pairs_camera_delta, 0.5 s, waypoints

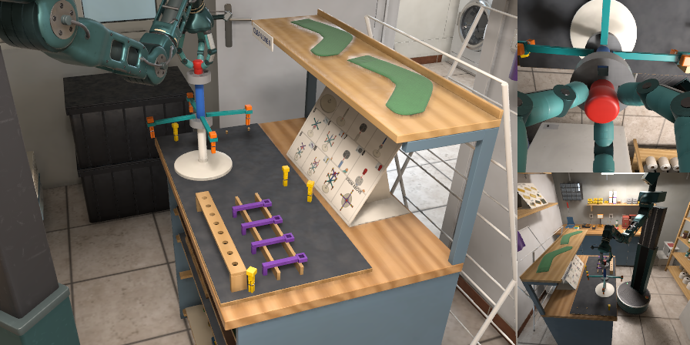R -169 -307 1483, -1 86 51, -13 50 -85, 29, tips 0 -24 151, 19 11 150, -19 11 151. Base. Camera 834, 1 -86 -51

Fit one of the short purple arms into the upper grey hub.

position x=+9 y=-22 z=-21 rotation rx=+0.0 ry=-0.6 rz=-0.4 grip=+8 thumb thumb_x=+0 thumb_y=-4 thumb_z=+1 index index_x=+4 index_y=+2 index_z=+2 middle middle_x=-4 middle_y=+2 middle_z=+2 | base forward=+0 left=+0 turn_left=+0.0
